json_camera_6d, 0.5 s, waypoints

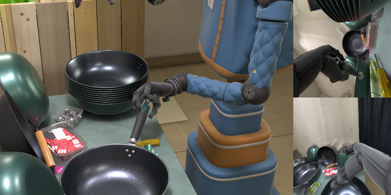R -185 -351 1749, 14 94 -32, -94 2 -34, 96, tips 17 -13 122, 29 106 123, 6 107 125, -18 107 121. L -8 43 1646, -25 76 -60, 80 51 31, 41, tips 17 -18 123, 26 -75 125, 6 -75 124, -13 -40 67. Camera 1008, 1 -86 -51
{"right": {"position": [-0.185, -0.351, 1.749], "rotation": [0.315, -0.348, -0.883, -0.939, 0.019, -0.343], "gripper": 0.096, "thumb": [0.017, -0.013, 0.122], "index": [0.029, 0.106, 0.123], "middle": [0.006, 0.107, 0.125], "ring": [-0.018, 0.107, 0.121]}, "left": {"position": [-0.008, 0.043, 1.646], "rotation": [-0.542, 0.402, 0.738, 0.801, 0.513, 0.309], "gripper": 0.041, "thumb": [0.017, -0.018, 0.123], "index": [0.026, -0.075, 0.125], "middle": [0.006, -0.075, 0.124], "ring": [-0.013, -0.040, 0.067]}}

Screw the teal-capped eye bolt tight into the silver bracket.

{"right": {"position": [-0.185, -0.351, 1.750], "rotation": [0.315, -0.348, -0.883, -0.939, 0.019, -0.343], "gripper": 0.096, "thumb": [0.017, -0.013, 0.122], "index": [0.029, 0.106, 0.124], "middle": [0.006, 0.107, 0.125], "ring": [-0.018, 0.107, 0.121]}, "left": {"position": [-0.008, 0.041, 1.648], "rotation": [-0.861, 0.107, 0.498, 0.438, 0.652, 0.618], "gripper": 0.042, "thumb": [0.016, -0.017, 0.124], "index": [0.026, -0.075, 0.125], "middle": [0.006, -0.076, 0.124], "ring": [-0.013, -0.040, 0.066]}}
